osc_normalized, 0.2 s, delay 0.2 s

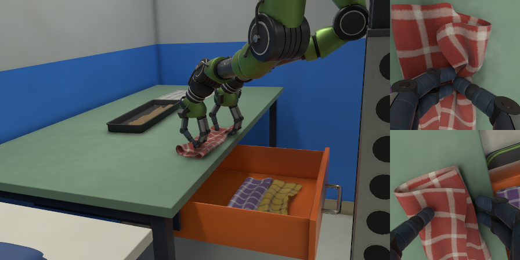R 380 -216 819, 6 -2 -100, -97 22 -6, 52, tips 0 -35 146, 12 34 146, -12 34 147. L 422 -37 820, -2 0 -100, 99 -15 -2, 0, tips 0 6 143, 12 -7 145, -12 -8 146. Base. Camera -48 1023 1204, 39 -88 -28, -92 -39 -5

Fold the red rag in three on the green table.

[0.000, 0.000, 0.000, 0.000, 0.000, 0.000, 0.18, 0.000, 0.000, 0.000, 0.000, 0.000, 0.000, 0.000, 0.000, 0.000, -0.018, 0.003, 0.000, 0.000, 0.000, 0.000, 0.08, 0.000, 0.047, -0.004, 0.000, 0.000, 0.000, 0.000, -0.016, 0.000, 0.000, 0.000, 0.000]
